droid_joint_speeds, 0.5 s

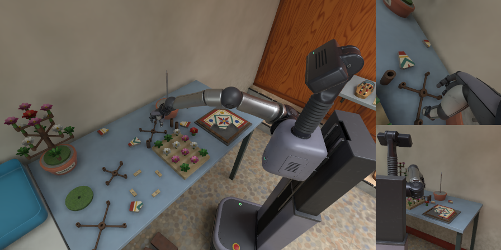R joints 117 -16 -18 60 15 -24 17, 689 -133 101, 1 0 -100, 96 -27 1, 33, tips 12 8 104, 12 70 105, 5 37 62, -8 34 56. Torso joints 727. Base. Camera 333 595 867, 17 -70 -69, -96 -28 5

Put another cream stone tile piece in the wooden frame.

[0.01, 0.01, 0.01, 0.02, 0.00, 0.01, -0.01, 0.59, 0.000, 0.000, 0.000, 0.000, 0.000, 0.000, 0.000, 0.000, 0.000, 0.000, 0.000, 0.000, 0.000, 0.103, 0.215, -0.193]
